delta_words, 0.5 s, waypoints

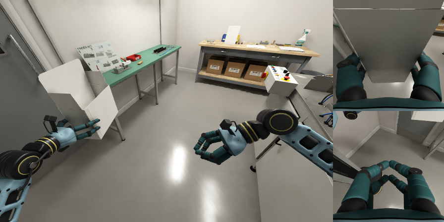R 116 355 208, -79 61 -6, -8 0 100, 0, tips 19 -5 130, 19 8 131, -19 7 130, -19 -7 130. L -361 366 350, 10 31 95, 99 0 -11, 110, tips 19 64 131, 19 -63 132, -19 -58 132, -19 59 132. Base. Head 0 40. Camera 496, 0 64 77, 100 0 0

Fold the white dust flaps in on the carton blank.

R away 1t500501499i500497498m500496499r500503498 L away 1 tipaway 0 close 15t500494502i500510503m500520503r500479503 B609478501
